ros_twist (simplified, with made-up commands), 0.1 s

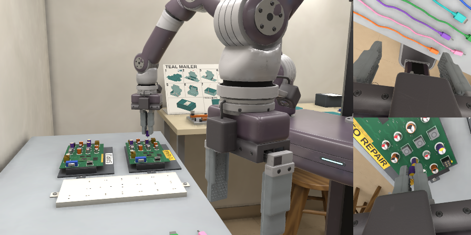R 247 -553 63, 0 1 -100, 78 -62 -1, 11. L 430 148 132, 0 0 -100, 0 -100 0, 94. Base. Camera 688 447 319, -47 -86 -19, -88 48 0

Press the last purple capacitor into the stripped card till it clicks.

right_twist: {linear: {x: -0.020, y: -0.092, z: -0.031}, angular: {x: -0.01, y: 0.00, z: 1.00}}
right_gripper: {position: 0.000}
left_twist: {linear: {x: 0.000, y: 0.000, z: 0.000}, angular: {x: 0.00, y: 0.00, z: 0.00}}
left_gripper: {position: 0.094}
cmd_vel: {linear: {x: 0.000, y: 0.000}, angular: {z: 0.00}}
